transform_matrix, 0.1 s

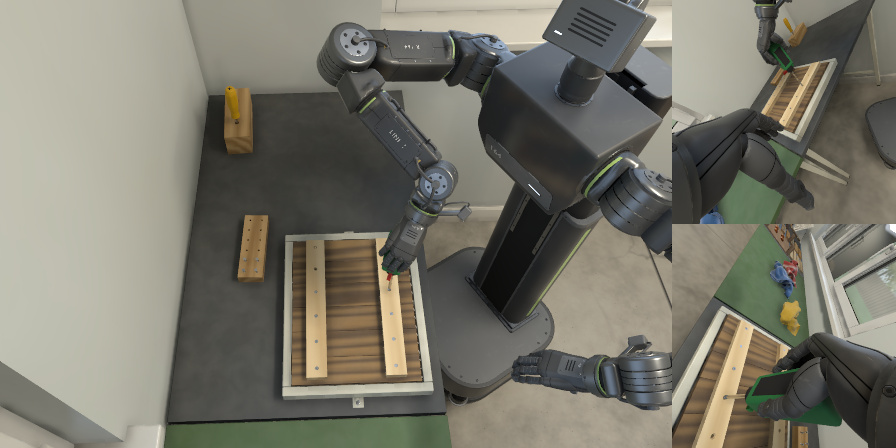R 409 5 998, 12 -18 -98, 82 57 -1, 37, tips 15 2 104, 20 51 107, 2 52 108, -12 52 103, -28 44 93. L 330 343 1018, 0 -1 -100, -50 87 -1, 81, tips 13 10 103, 18 -89 104, 3 -90 105, -11 -90 102, -24 -88 86. Base. Camera 808 406 1993, -29 -46 -84, -85 53 0
right matrix: -0.556 0.822 0.121 0.409 0.802 0.569 -0.184 0.005 -0.221 -0.005 -0.975 0.998; gripper: 0.037; thumb: 0.015 0.002 0.104; index: 0.020 0.051 0.107; middle: 0.002 0.052 0.108; ring: -0.012 0.052 0.103; little: -0.028 0.044 0.093
left matrix: -0.867 -0.499 0.002 0.330 -0.499 0.867 -0.005 0.343 0.001 -0.006 -1.000 1.018; gripper: 0.081; thumb: 0.013 0.010 0.103; index: 0.018 -0.089 0.104; middle: 0.003 -0.090 0.105; ring: -0.011 -0.090 0.102; little: -0.024 -0.088 0.086
base: 0.000 0.000 0.000

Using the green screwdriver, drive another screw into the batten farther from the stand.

right matrix: -0.551 0.827 0.113 0.409 0.806 0.563 -0.185 0.003 -0.217 -0.011 -0.976 0.987; gripper: 0.022; thumb: 0.019 0.016 0.103; index: 0.018 0.040 0.104; middle: 0.003 0.046 0.106; ring: -0.011 0.045 0.101; little: -0.022 0.044 0.092
left matrix: -0.867 -0.499 0.001 0.331 -0.499 0.867 -0.005 0.342 0.001 -0.005 -1.000 1.018
